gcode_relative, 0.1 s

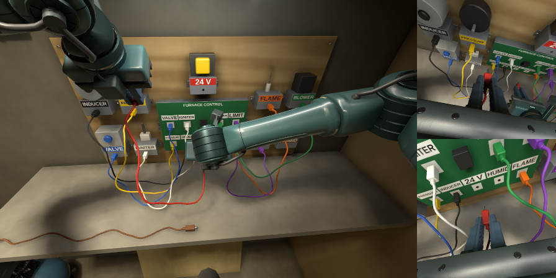R 509 3 141, 70 3 -71, 2 -100 -2, 12. L 457 157 341, 64 6 -77, 9 -100 -1, 12. Base. Head 0 35. Camera 117 0 478, 81 0 -58, 0 -100 0

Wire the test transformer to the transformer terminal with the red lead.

T1 G91 G1 X11.8 Y2.1 Z-4.4 A0.2 B-0.1 C1.1 S0.0
T2 G91 G1 X6.2 Y2.4 Z-5.8 A0.0 B0.0 C0.0 S0.0
